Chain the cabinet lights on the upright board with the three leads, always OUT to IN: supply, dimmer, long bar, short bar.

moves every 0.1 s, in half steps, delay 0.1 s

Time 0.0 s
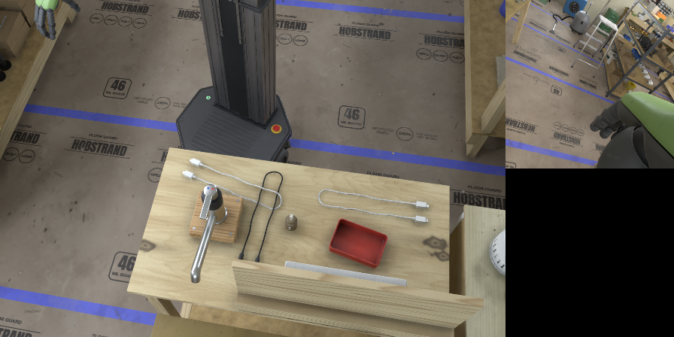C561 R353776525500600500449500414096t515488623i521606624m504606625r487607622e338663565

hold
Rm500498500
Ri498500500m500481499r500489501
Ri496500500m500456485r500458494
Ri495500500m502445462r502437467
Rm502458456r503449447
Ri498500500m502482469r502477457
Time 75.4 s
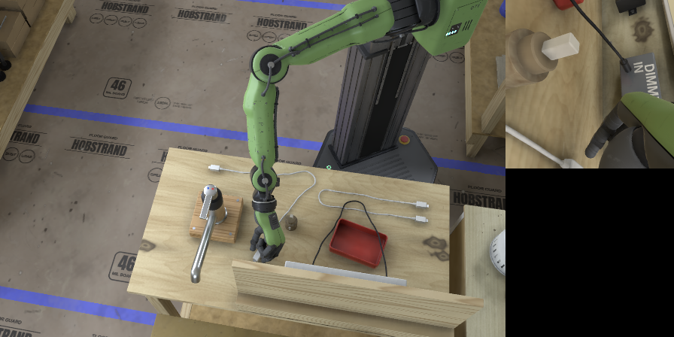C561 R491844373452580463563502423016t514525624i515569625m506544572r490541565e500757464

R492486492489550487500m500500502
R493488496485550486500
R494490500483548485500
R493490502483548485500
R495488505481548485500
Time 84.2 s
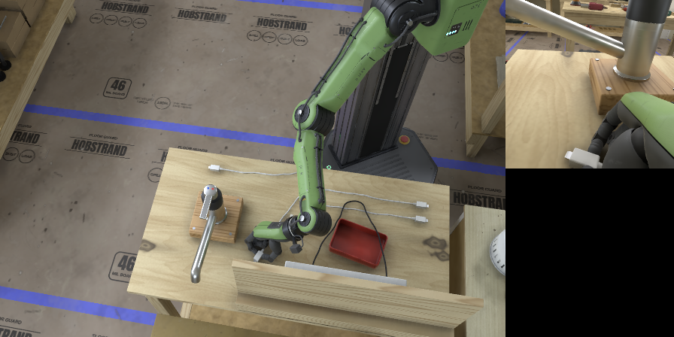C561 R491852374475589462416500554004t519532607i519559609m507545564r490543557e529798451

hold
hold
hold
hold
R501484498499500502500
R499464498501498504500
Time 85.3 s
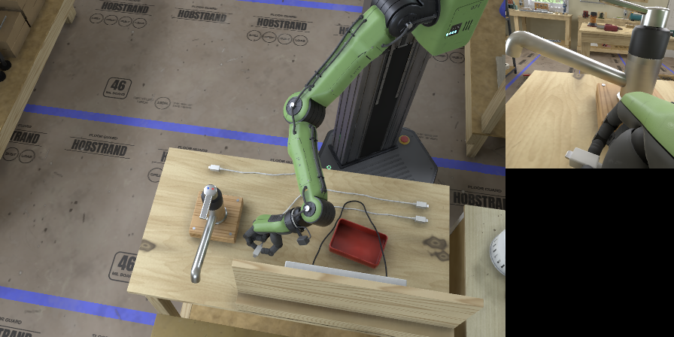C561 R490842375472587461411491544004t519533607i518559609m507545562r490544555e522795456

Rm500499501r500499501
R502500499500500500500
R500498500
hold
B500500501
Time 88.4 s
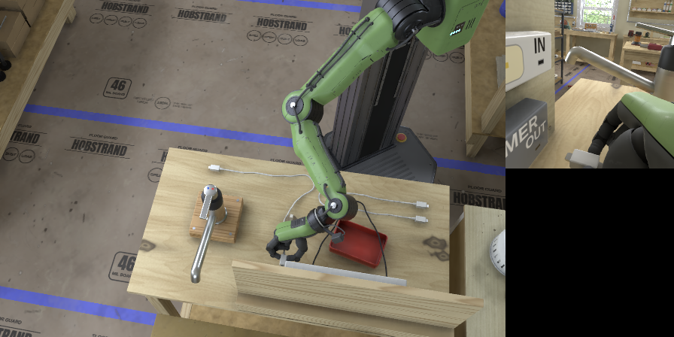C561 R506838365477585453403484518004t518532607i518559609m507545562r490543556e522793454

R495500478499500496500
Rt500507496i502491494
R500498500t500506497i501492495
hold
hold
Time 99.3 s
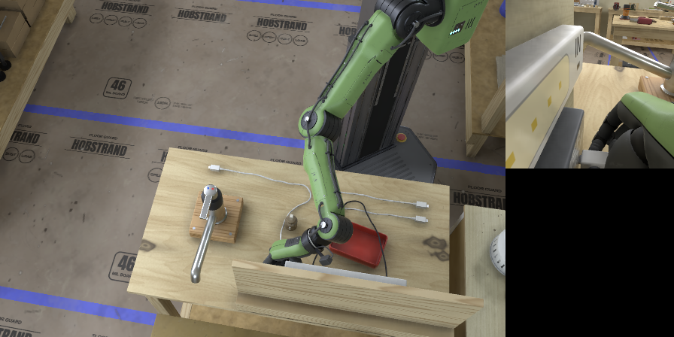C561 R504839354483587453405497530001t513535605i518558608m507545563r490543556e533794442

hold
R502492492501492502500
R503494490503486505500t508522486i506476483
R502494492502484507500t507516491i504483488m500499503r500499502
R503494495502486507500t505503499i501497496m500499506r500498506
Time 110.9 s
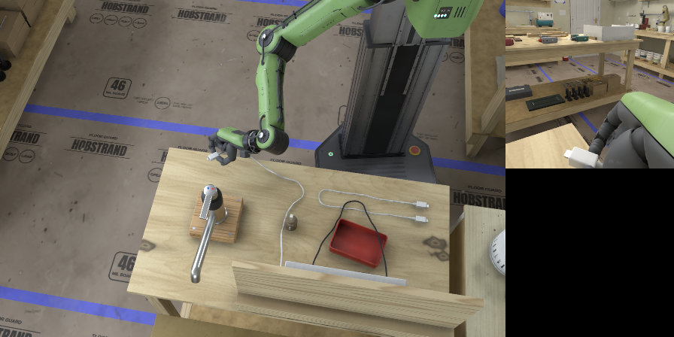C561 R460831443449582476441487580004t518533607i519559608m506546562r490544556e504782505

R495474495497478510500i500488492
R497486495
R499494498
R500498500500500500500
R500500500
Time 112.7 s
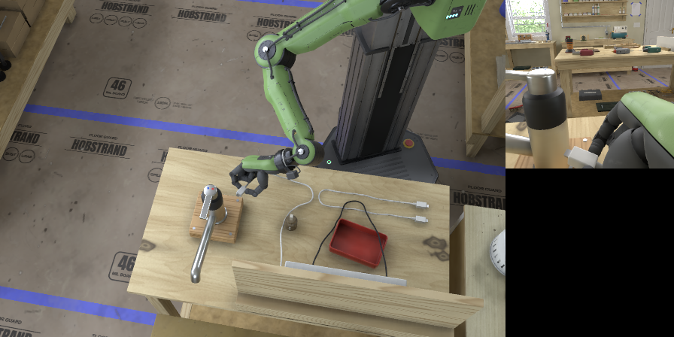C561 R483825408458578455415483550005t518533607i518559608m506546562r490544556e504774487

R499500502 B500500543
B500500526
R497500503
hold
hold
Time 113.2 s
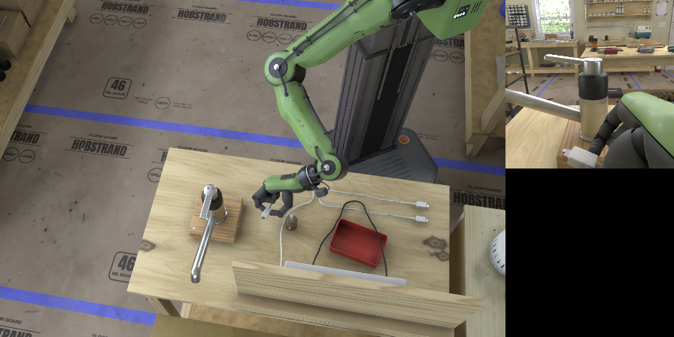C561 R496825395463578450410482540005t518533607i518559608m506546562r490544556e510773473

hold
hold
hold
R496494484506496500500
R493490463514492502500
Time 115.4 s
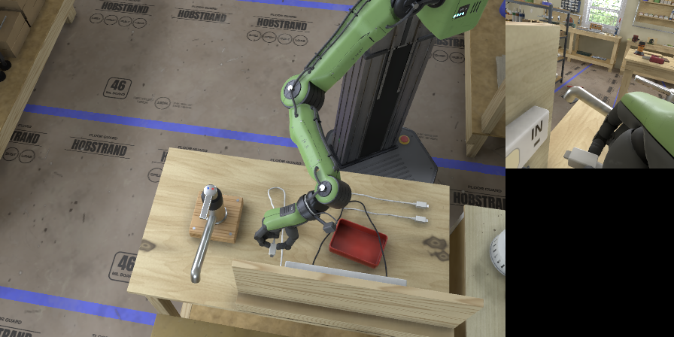C561 R500815366480590460402484513005t518533607i518559608m506546563r490544555e521777455

R491506463486498492500t501510495i503489493r500500501
R493504463489498493500t501508496i502490494
R495502478
R499498489499500498500t501507497i501492495
R501498498t500506497
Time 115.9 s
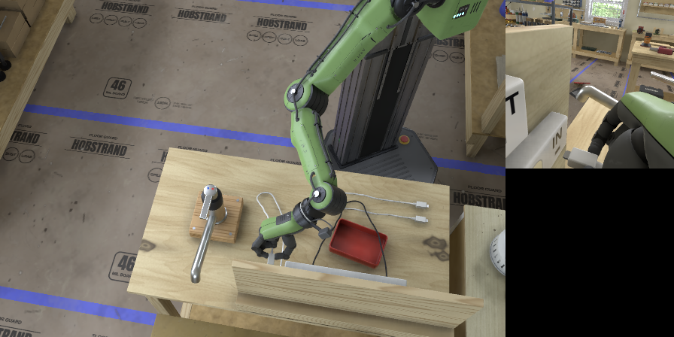C561 R499816359484588455401489513005t518532607i518559608m506546563r490544556e523777452

Ri501493496
hold
hold
hold
hold
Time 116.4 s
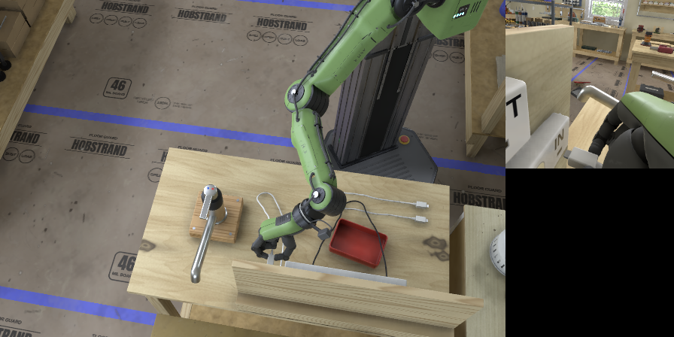C561 R499816359484588454401489513005t518532607i518559608m506546563r490544556e524778452

Rt500505497
hold
R499500498
R495502495
R496502493
R497502495
R499500496500500500500
hold
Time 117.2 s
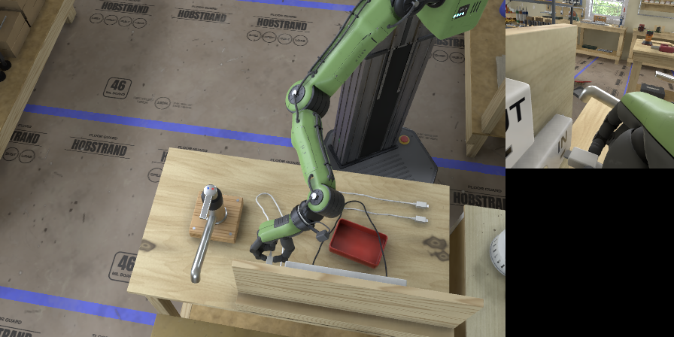C561 R498816358485588454401490513005t518533607i518559608m506546563r490544556e524777451

R501498498500500500500
R501500496
R501498496501500498500
R503496495501504498500
R503496495501504496500t501506497i502492495
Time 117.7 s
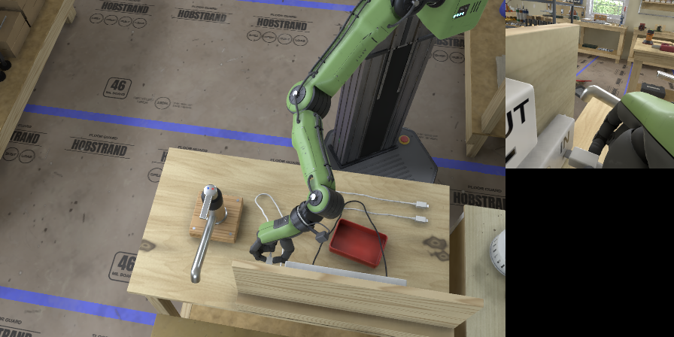C561 R498816357485588455401490513005t518533606i518559608m506546563r490544556e525777450

Rt501508497i502491495
R501500496t501509496i502489494
Rt501510495
Rt502512494i503487492
Rt503520488i504480486m500499501r500499501
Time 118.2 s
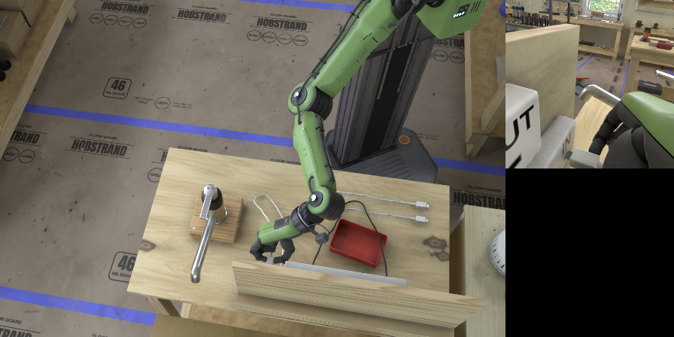C561 R498816357486588455401492515005t517533607i518559608m506546563r490544556e526777449

Rt504528481i505474478
R503500497498500499500t505528481i502473477
Rt506526483i504474479m500500499r500500499
R501500498501502498500t507522486i505476482r500501499
R499498496501504498500t507524484i505475480
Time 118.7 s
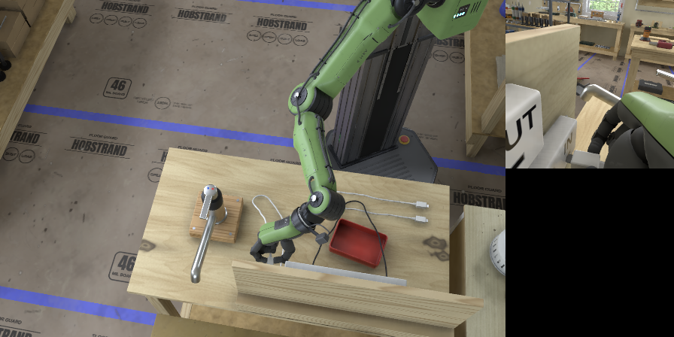C561 R498816356486588454401492515003t515534606i519560608m506545563r490543557e526777449

R500500494499506496500t507527481i506473478
R500500492499508496500t506529480i507472477
R501500488500508494500
R500498485498510491500
R499500487498510493500i507472476
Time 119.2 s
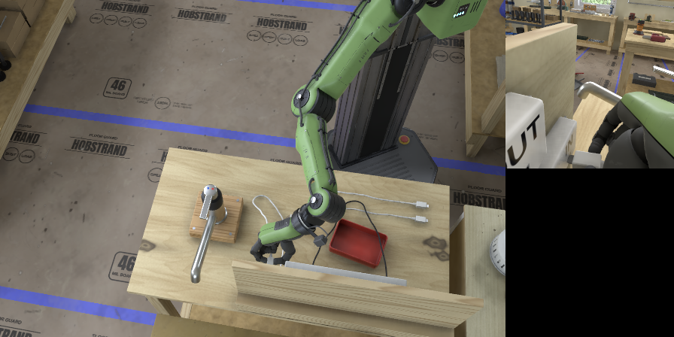C561 R498815356487588455402495520004t516534606i518560609m506545562r490544556e528777446

R498498491
hold
hold
R499500496
R498500499499498502500
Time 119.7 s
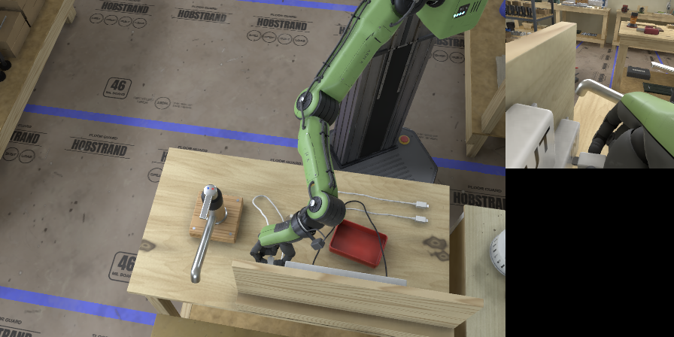C561 R498815355487588455403499525003t515534607i518560608m506545562r490544556e529777444

R498500506500494506500
R500500516501490511500
R502502530503486513500
R504502538502488515500t504526482i506474480
R508500541503492511500t503522486i505477484m500501498r500501498
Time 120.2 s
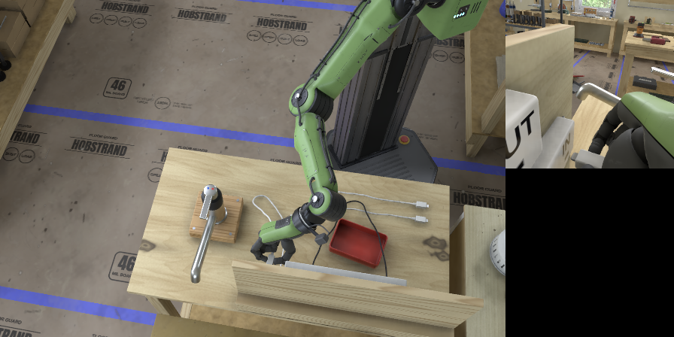C561 R498815357485588454402494519003t519534607i518560608m506545562r490544556e525777450

R509500536502496509500t502518489i504481487
R508500525501500504500t501514492i503485491
R504500516501502502500m500500501r499500500
hold
R501500502
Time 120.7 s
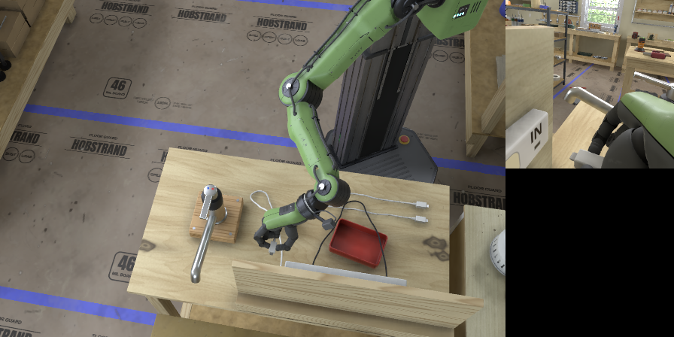C561 R500815366480587455402485515004t520533607i519559608m506546561r490544554e520777457

Rr500499501
hold
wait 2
R492486500493500502500
R484468500484502506500
R479450501475502508500
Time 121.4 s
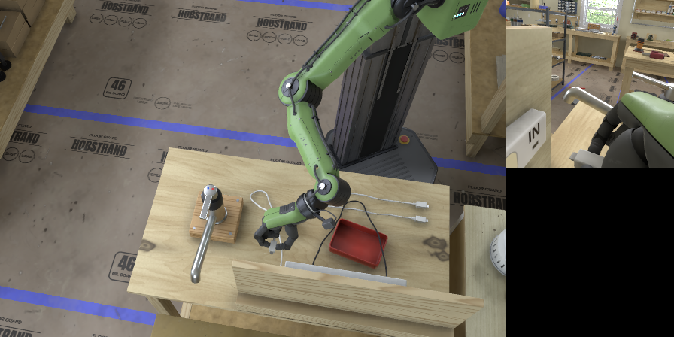C561 R500815366479587455402485515004t520533607i519559608m506546562r489543555e519776457

R481440501471500509500
R488434497466498510500
R497432495467496508500
R510434494467492506500
R519440493468490502500
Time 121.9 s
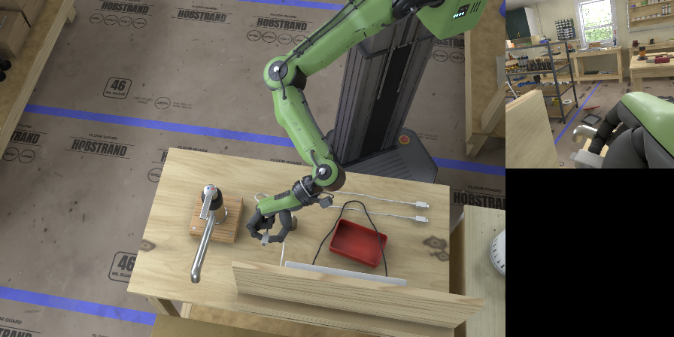C561 R495800365473571435404482520004t520533607i519559608m506546562r489543555e509764461

R522454494475490500500
R520470495484492500500
R513486497492494500500
hold
hold
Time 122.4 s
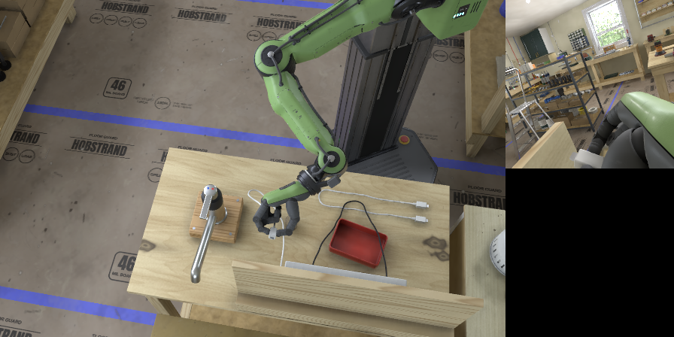C561 R500787363479554419402485515004t520533607i519559608m506546562r489543555e503752462

hold
R500502500
R500512500e500516500
R500528500e500532500
R500544500e500544500
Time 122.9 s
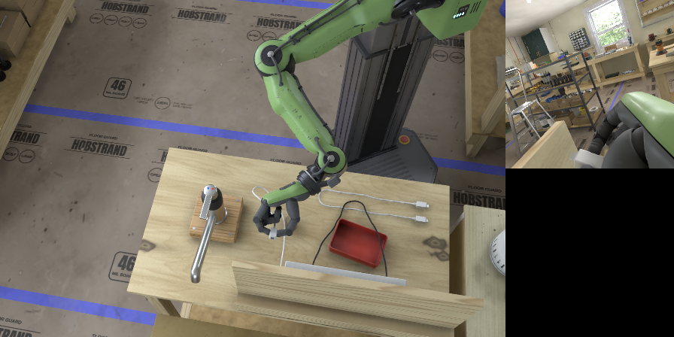C561 R500788363479554419402485515004t520533607i519559608m506546562r489543555e503753462

R500554500e501550502
R502558501e501554502
R502554499e501552502
R502548499e502550501
R502546499e500548500
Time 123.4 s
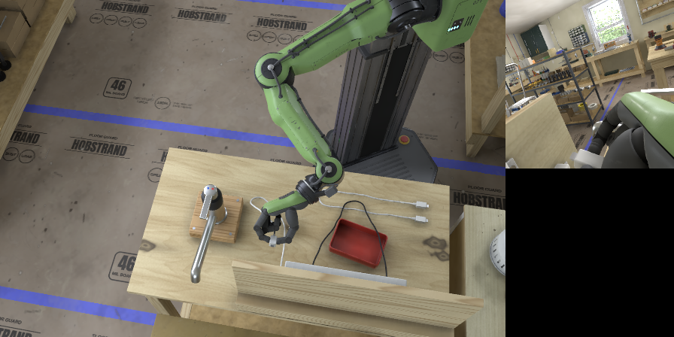C561 R500802363480555419402485515004t520533607i519559608m506546562r489543555e503765462

R502544499e500546500
R501546498e500546500
R501546498e500546500
R502540501e501544498
R502526501e501534498
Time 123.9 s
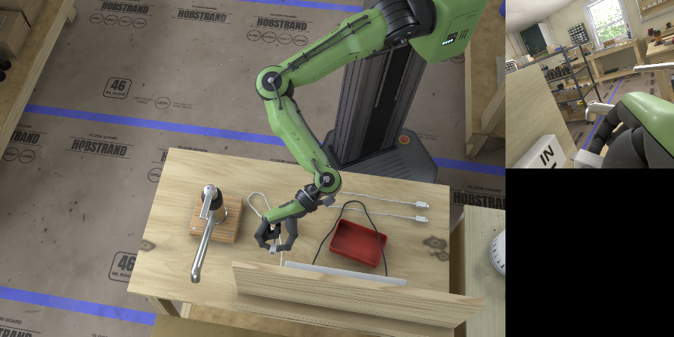C561 R499814363479555419402485515004t520533607i519559608m506546562r489543555e503778462

hold
hold
hold
hold
Rt500514492m500500501
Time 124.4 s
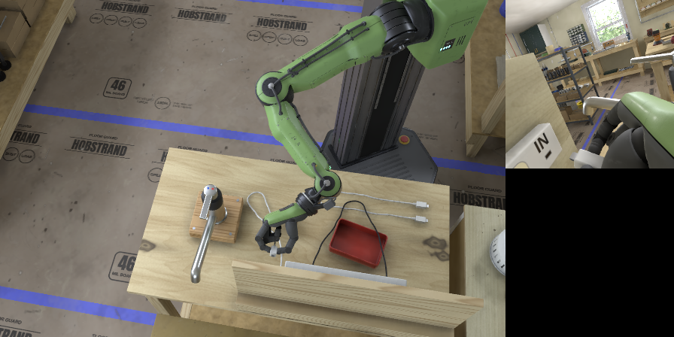C561 R500817363479554419402485515004t520533607i519559608m506546562r489543555e503782462

R499500496
R493500480501498496500t499511494i502488493
R487500463502498494500t500509495i502489494
R488500466503498495500t500508495i502490494
R495500478t500508496i501491495
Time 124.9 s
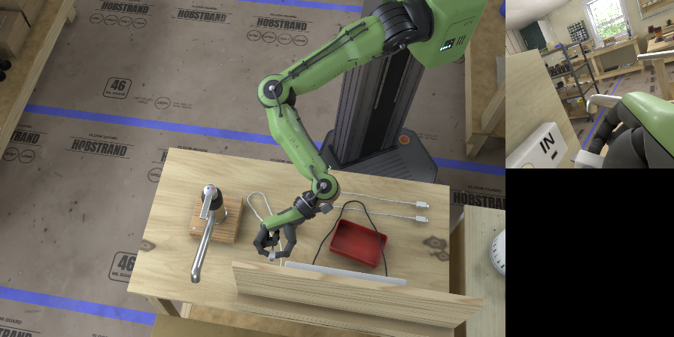C561 R498817359481555419402487514004t518533607i519559608m506546563r489543555e505786461

R500500492t500507496
Rt500507497i500492496
hold
R500500500t500506497i501493496
R500500500500500500500
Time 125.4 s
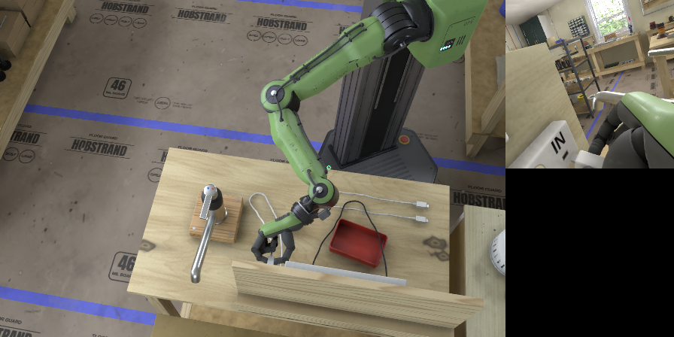C561 R498817356482557420402488513005t518532607i518559608m506546563r489543555e507789460

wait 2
R499498496
R496498493
R496498493
R498500493
R501500496500500500500
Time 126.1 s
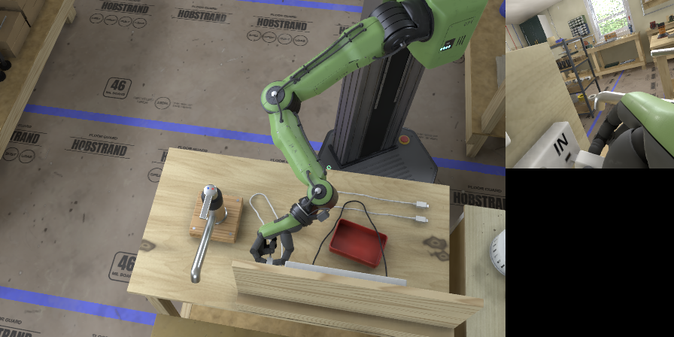C561 R497817355482557420402488513005t518532607i518559608m506546563r489543555e507789460

R501500496500500500500
hold
R501498498500500500500
R501496498
R501492498498502499500t501506497
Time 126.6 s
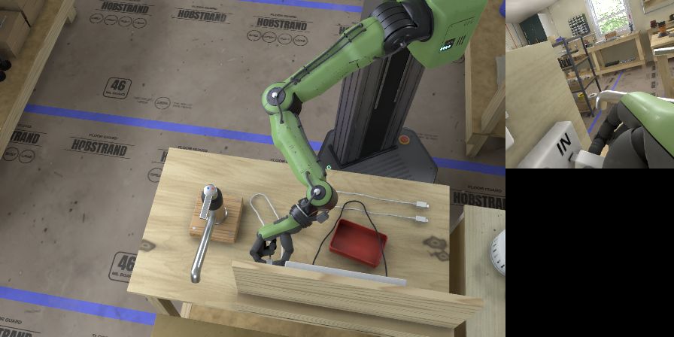C561 R497817354483557420402489513005t518532607i518559608m506546563r489543555e508790459

R502490499t501507497i501492496
R502490499498502499500t502509496i502491495
R502490499498502499500t502510495i502489494
R503490497498502499500t501512494
Rt501513493i502487493
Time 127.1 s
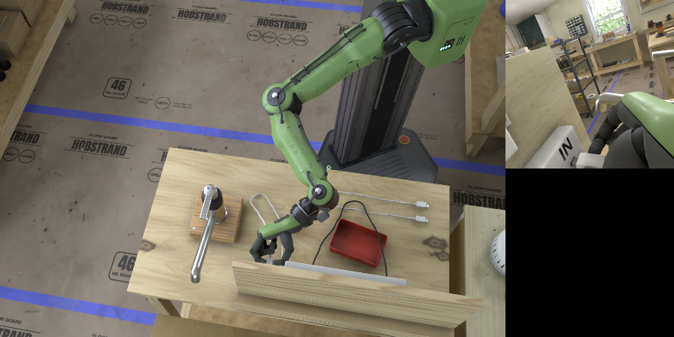C561 R497816354482556419402489515005t518533607i518559608m506546563r489543555e508790459

R501496498
hold
hold
Rt503521488i505480487m500499501r500500501
R502496499t505529479i507473478
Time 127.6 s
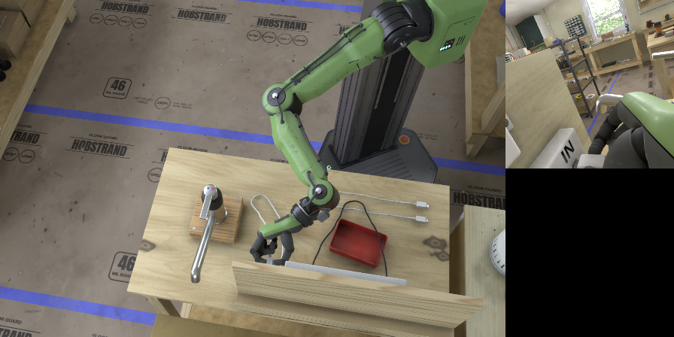C561 R497815354481556419402489515005t517533607i518559608m506546563r489543555e508790458

R503496497498502499500t505530479
R501496496499502498500t505530478i507472477m500500499
R501496496
R502494494499502498500
R502494492497504495500
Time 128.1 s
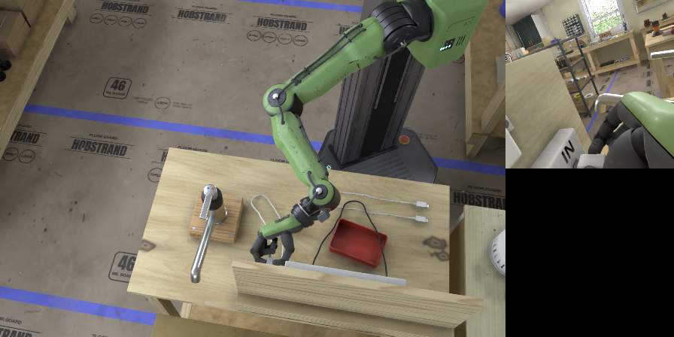C561 R497815354481556419402491517004t517534607i518560609m506545563r489543556e509791458

R503494490498506493500
R502492486496508491500
R500494484496508491500
R499496487498504493500
R499496489499502498500
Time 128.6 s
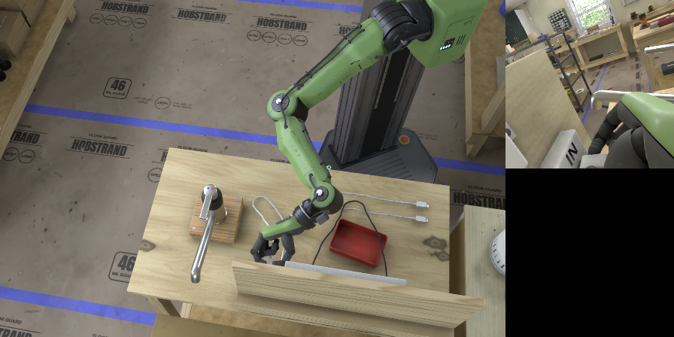C561 R497814353480556419403498523003t515534606i518560609m506545562r489543556e512794456

R501496490
hold
hold
hold
R501496490497502495500
R502494486496506493500
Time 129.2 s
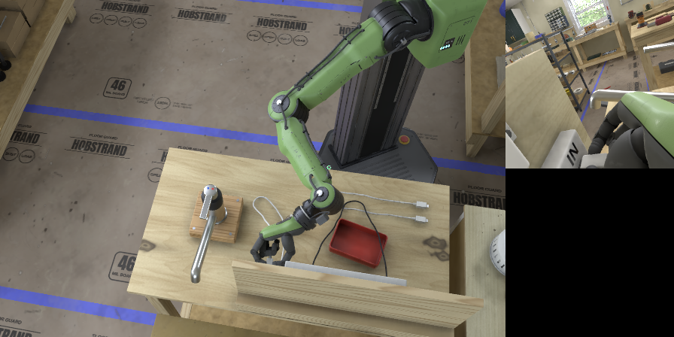C561 R498814353480556420403498524003t515535606i518561609m506545562r489543556e512795455

R500494484496506491500
R500496484498504493500
R498496483499502496500
R498496483499502496500
Rt508527480i507469475
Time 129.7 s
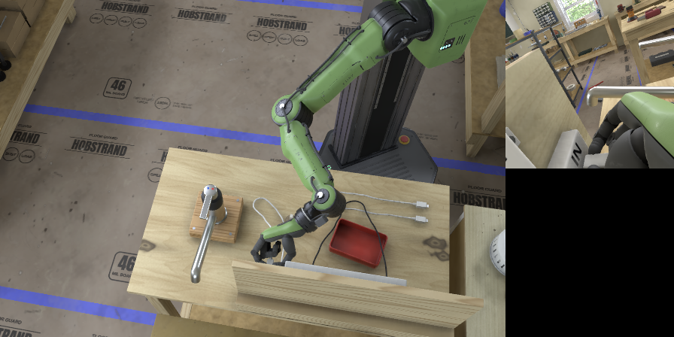C561 R498814351479555420404504528002t513536605i518562609m506545562r489543556e515797453

R499498487
hold
hold
R499502487502490507500
R497504489507482514500i507470476
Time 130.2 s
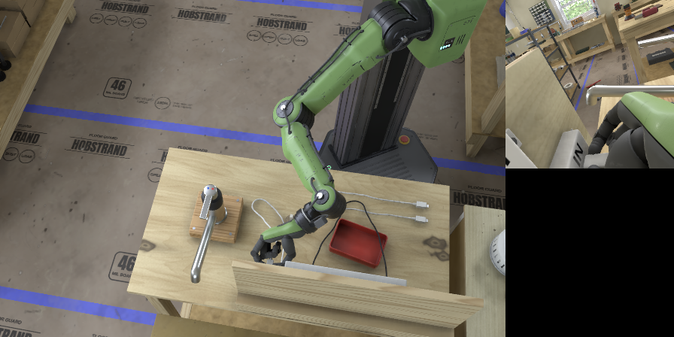C561 R498814351478556420405505530003t513536605i518562609m506545562r489543556e516797452

R498508493510480517500t506520487i505476483m500500502r501499502
R497510497509482515500t504505498i501492494m500499504r501499505
R497510497t502492501i499505498m500497509r501498509
R497510495501496502500t502489502i499507498m500499507r500498509
R499506496t501488503i499508500m500500507r500499508
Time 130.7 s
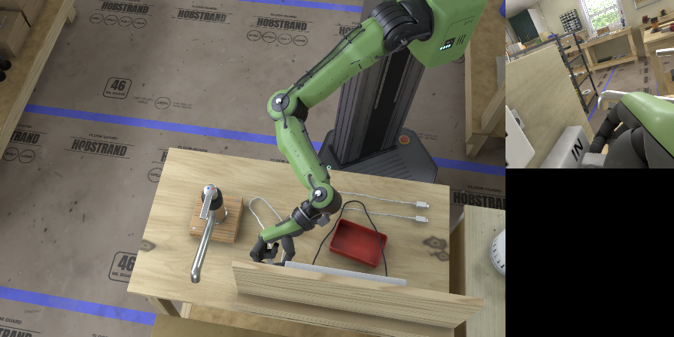C561 R498815352482558420402493517006t517532606i518564607m506542566r490541562e512794456

Rt500495500m500501507r499500506
Ri500501500m500501506
R494502500499500502500t500501499i500499500m500501507
R500478531497506510500m500501508
R509456560493512517500t500501500m500502508
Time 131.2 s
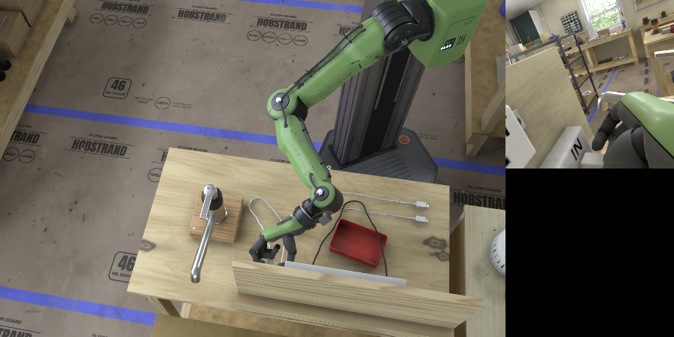C561 R498814353481557420402491517016t517525607i517569607m506543574r490540568e511794456

R513460553494510515500m500501501r500500499
Rm500500498r500500498
Rm500500497
Rm500499498r501500498
Rm500499498
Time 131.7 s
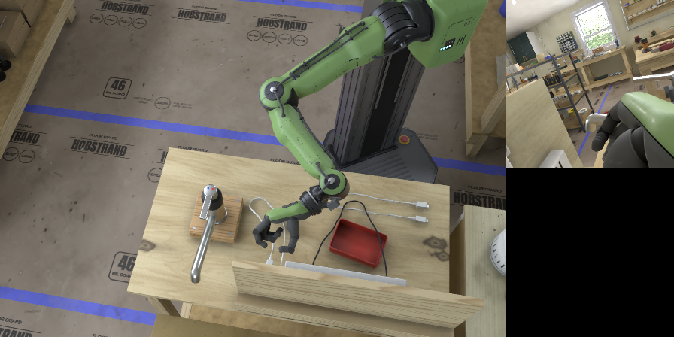C561 R499808361472553420404484523016t517526606i517568607m506544576r490540567e505785459

R501498502500500500500
R504496501
R502490501e500490500
R500480500e500476500
R500466500e500464500
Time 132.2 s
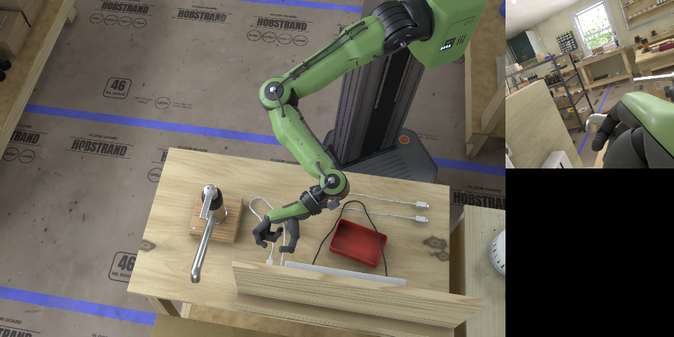C561 R499806361472553420404484523015t517526606i517568607m506543574r491540566e506784459

R499454502e500458500
R500446500e501452498
R500446500e501450498
R499450502e500452500
R499450502e500452500
